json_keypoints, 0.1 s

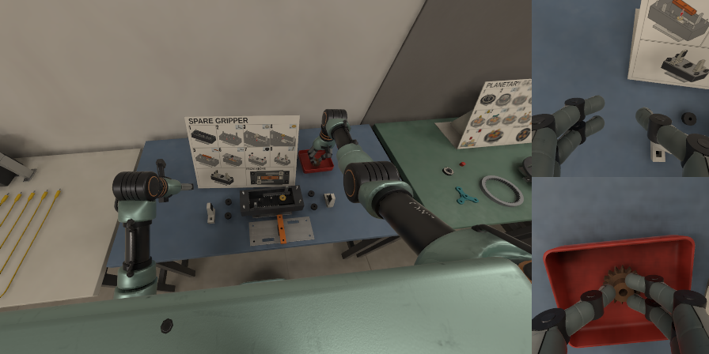R 644 -297 836, 1 2 -100, 0 100 2, 10, tips 0 -13 144, 12 13 146, -12 14 146. L 482 260 948, 48 0 -88, 0 -100 0, 31, tips 0 24 145, 12 -24 146, -12 -24 146. Base. Camera 124 -7 1530, 54 -5 -84, -10 -100 0
{"right": {"points": [642.5, -299.2, 956.0, 644.3, -311.5, 835.7, 644.3, -281.9, 836.3], "thumb": [0.0, -13.4, 144.3], "index": [11.5, 13.1, 146.1], "middle": [-11.5, 13.5, 146.0]}, "left": {"points": [424.6, 259.5, 1053.0, 482.0, 234.0, 947.6, 482.0, 285.1, 947.6], "thumb": [0.0, 24.3, 144.8], "index": [11.5, -23.9, 146.2], "middle": [-11.5, -23.8, 146.2]}, "base": [0.0, 0.0, 0.000]}

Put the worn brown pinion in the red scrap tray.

{"right": {"points": [642.4, -298.9, 952.6, 645.1, -306.5, 832.5, 645.1, -286.5, 832.9], "thumb": [0.0, 4.6, 135.4], "index": [11.5, -2.9, 139.2], "middle": [-11.5, -1.4, 140.1]}, "left": {"points": [425.1, 259.6, 1052.8, 482.3, 233.9, 947.3, 482.3, 285.4, 947.3], "thumb": [0.0, 24.0, 144.8], "index": [11.5, -23.8, 146.1], "middle": [-11.5, -24.0, 146.1]}, "base": [0.0, 0.1, 0.000]}
